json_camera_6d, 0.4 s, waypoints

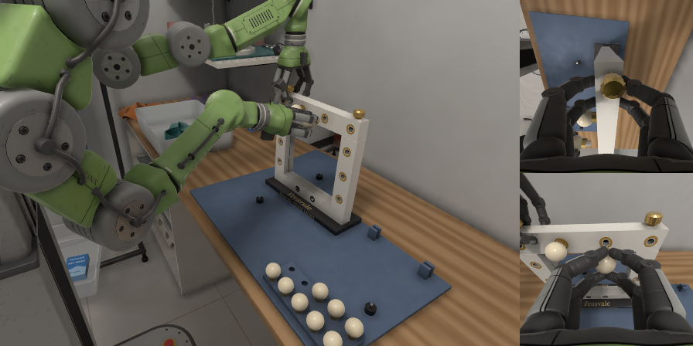R 122 -129 829, 78 -1 63, 57 42 -71, 0, tips 22 -4 143, 18 10 146, -18 4 143, -18 -7 144. L 97 -228 971, 0 86 51, 83 -29 49, 26, tips 19 23 144, 18 -19 143, -18 -19 143, -18 23 144. Base. Camera 1391, 2 -87 -50
{"right": {"position": [0.122, -0.129, 0.829], "rotation": [0.256, -0.909, -0.330, 0.571, 0.417, -0.707], "gripper": 0.000, "thumb": [0.022, -0.004, 0.143], "index": [0.018, 0.010, 0.146], "middle": [-0.018, 0.004, 0.143], "ring": [-0.018, -0.007, 0.144]}, "left": {"position": [0.097, -0.228, 0.971], "rotation": [-0.564, -0.419, 0.711, 0.826, -0.286, 0.486], "gripper": 0.026, "thumb": [0.019, 0.023, 0.144], "index": [0.018, -0.019, 0.143], "middle": [-0.018, -0.019, 0.143], "ring": [-0.018, 0.023, 0.144]}, "base": [0.000, 0.000, 0.000]}

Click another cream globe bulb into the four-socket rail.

{"right": {"position": [0.144, -0.134, 0.843], "rotation": [0.264, -0.908, -0.325, 0.571, 0.419, -0.706], "gripper": 0.000, "thumb": [0.018, 0.003, 0.139], "index": [0.018, -0.011, 0.134], "middle": [-0.018, -0.011, 0.135], "ring": [-0.018, 0.010, 0.135]}, "left": {"position": [0.095, -0.215, 0.978], "rotation": [-0.564, -0.421, 0.710, 0.825, -0.266, 0.498], "gripper": 0.012, "thumb": [0.019, -0.017, 0.122], "index": [0.018, 0.028, 0.110], "middle": [-0.018, 0.027, 0.112], "ring": [-0.018, -0.028, 0.109]}, "base": [0.000, 0.000, 0.000]}
